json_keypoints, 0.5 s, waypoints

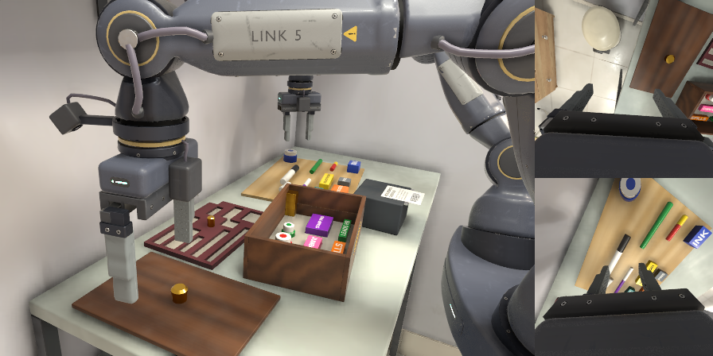R 558 -387 128, -4 0 -100, -87 -49 3, 52. L 562 378 177, 0 0 -100, 0 -100 0, 110. Base. Camera 361 716 416, 23 -91 -35, -96 -26 5
{"right": {"points": [562.7, -387.5, 247.5, 589.5, -369.3, 126.4, 526.4, -404.7, 128.7]}, "left": {"points": [562.2, 378.0, 296.9, 562.1, 313.0, 176.9, 562.2, 443.0, 176.9]}, "base": [0.0, 0.0, 0.000]}

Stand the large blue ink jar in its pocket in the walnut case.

{"right": {"points": [595.2, -499.7, 219.3, 623.1, -477.3, 99.2, 565.2, -520.8, 99.5]}, "left": {"points": [562.1, 377.7, 297.1, 562.0, 312.7, 177.1, 562.1, 442.7, 177.0]}, "base": [-0.2, 0.1, 0.000]}
